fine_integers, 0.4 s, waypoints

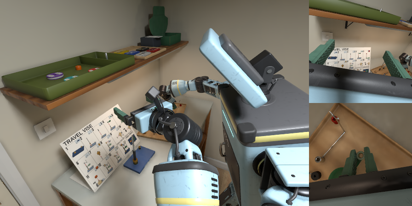R 345 -698 67, -43 -33 -84, -64 77 3, 17. L 451 105 526, 73 -67 -7, -68 -74 1, 110. Base. Camera 310 551 782, 14 -87 -48, -99 -15 -4
34534,-69759,6673,8822,-24275,2261,1749,45056,10464,52594,18590,-7149,17262,11000,0,0,0

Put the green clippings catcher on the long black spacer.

36704,-67566,7317,14767,-23202,1116,47,45013,10473,52610,18586,-7149,17266,11000,-16,2,-1
